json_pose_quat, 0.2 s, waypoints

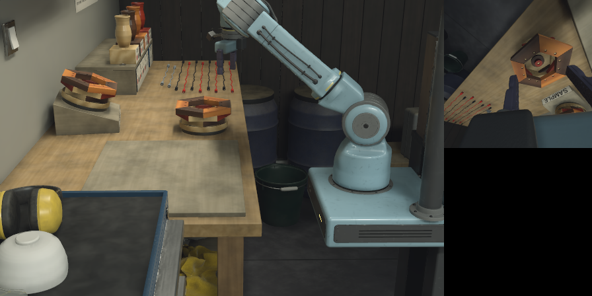R 392 -431 206, 1 -1 -100, 50 87 -1, 72. Camera 429 1436 603, 0 -94 -34, -100 0 0
{"arm": {"position": [0.392, -0.431, 0.206], "rotation": [0.007, 0.257, 0.966, -0.005], "gripper": 0.072}}

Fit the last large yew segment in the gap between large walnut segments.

{"arm": {"position": [0.372, -0.404, 0.200], "rotation": [0.003, 0.254, 0.967, -0.006]}}
